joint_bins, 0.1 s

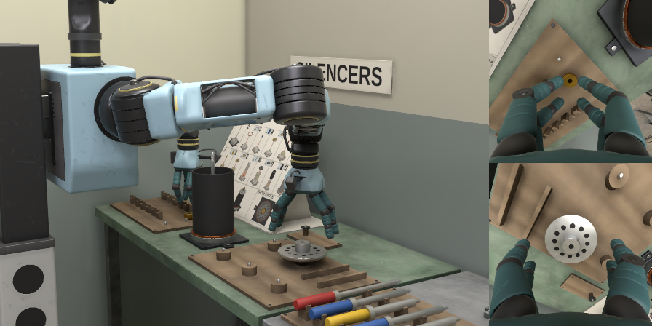R joints 102 43 -115 103 -84 72 113, 467 -172 84, -1 0 -100, -57 82 1, 112, tips 19 -66 131, 19 65 131, -19 66 131, -19 -66 131. L joints 108 67 -124 116 88 -71 91, 413 285 63, 0 0 -100, -73 -68 0, 19, tips 19 18 131, 19 -18 131, -19 -18 131, -19 18 131. Torso joints 661. Base. Camera -391 -1379 502, 50 85 -18, 86 -51 0

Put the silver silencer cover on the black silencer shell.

123 126 126 126 124 123 129 255 128 128 128 128 128 128 128 128 128 128 128 128 128 128 128 128 128 128 128 44 128 128 128 128 128 128 128 128 128 128 128 128 128 128 128 128
